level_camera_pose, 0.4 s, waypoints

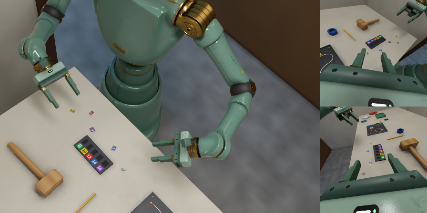R -154 1190 669, 62 39 -68, -73 -5 -69, 79. L 164 1177 480, -88 48 5, 7 4 100, 45. Camera 1336, 13 87 48, 99 -15 0
R462797417562539432427495431079 L541794370412548505507504600045

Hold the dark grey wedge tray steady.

R473816395561547436428499431079 L522815365425565512517501599045
